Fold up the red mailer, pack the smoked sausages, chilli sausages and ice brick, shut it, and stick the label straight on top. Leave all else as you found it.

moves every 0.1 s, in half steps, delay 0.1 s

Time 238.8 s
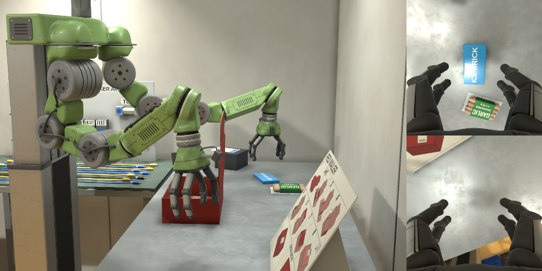C510 R495594541512599493447500415096t518444646i518556647m482556647r482444647e429566583 L561606741497599515598500521095t518556647i518445647m482445647r482556647e490558712

hold
hold
hold
hold
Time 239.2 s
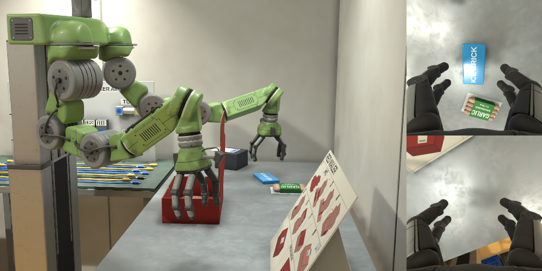C510 R496594541511599493447500415096t518444646i518556647m482556647r482444647e429566582 L562607741496599515598501521095t518556647i518445647m482445647r482556647e490558712

L494530499
L496564499
L498576499
L500566498
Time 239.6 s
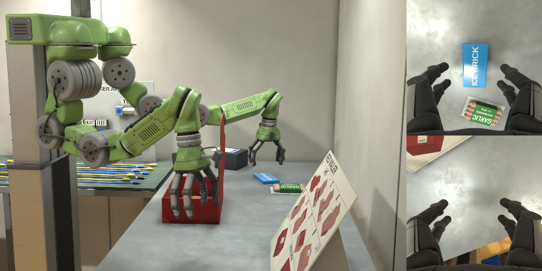C510 R495594541512599493447500415096t518444646i518556647m482556647r482444647e429566582 L561613741496599515598501521095t518556647i518445647m482445647r482556647e489561711

L496556499
L496542499
L496522499
hold
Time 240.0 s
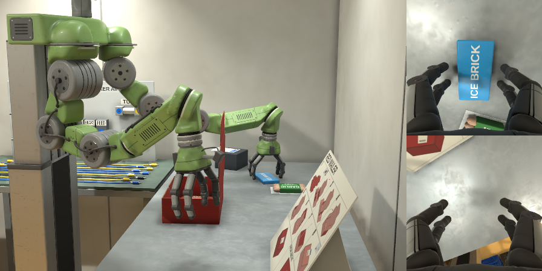C510 R496594541511599493447500415096t518444646i518556647m482556647r482444647e429566583 L561626741496599515598501521095t518556647i518445647m482445647r482556647e489565711

hold
L498500500
hold
Lt500494500i500502500m500502500r500498500
Lt500492500i500504500m500505500r500495500
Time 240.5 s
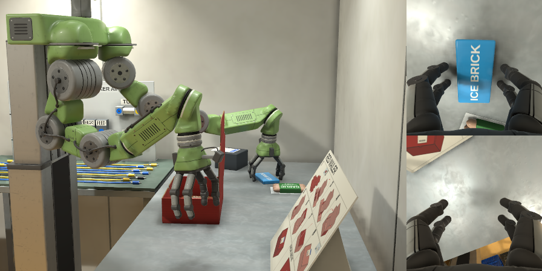C510 R495594541511599493447500415096t518444646i518556647m482556647r482444647e429566582 L561627741496599515598500521095t518556647i518445647m482445647r482556647e488566711

Li500505500
Lt500498500i500505500m500505500r500495500
Li500505500m500505500r500495500
Li500505500m500505500r500494500
Lt500499500i500505500m500505500r500494500
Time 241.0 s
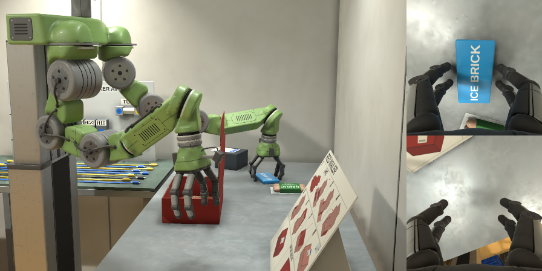C510 R495594541511599493447500415096t518444646i518556647m482556647r482444647e429566582 L561627741496599515598500521082t518549647i518451647m482451647r482551646e488566711

Lt500497500i500505500m500505500r500494500
Li500505500m500505500r500494500
Lt500497500i500505500m500505500r500494500
Lt500497500i500505500m500505500r500494500
